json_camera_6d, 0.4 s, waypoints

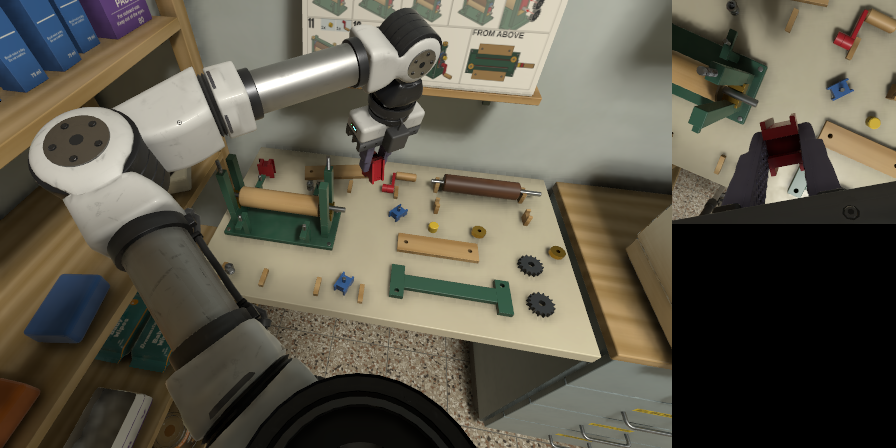R 68 -115 605, -9 46 88, 90 -35 27, 25. Base. Head 10 50. Camera 604, 0 -65 -76
{"arm": {"position": [0.068, -0.115, 0.605], "rotation": [-0.433, -0.814, 0.386, 0.897, -0.348, 0.273], "gripper": 0.025}, "base": [0.000, 0.000, 0.000], "head": [0.183, 0.868]}

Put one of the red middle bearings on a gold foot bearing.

{"arm": {"position": [-0.006, -0.138, 0.586], "rotation": [-0.025, -0.922, 0.387, 1.000, -0.026, 0.003], "gripper": 0.000}, "base": [0.000, 0.000, 0.000], "head": [0.181, 0.868]}
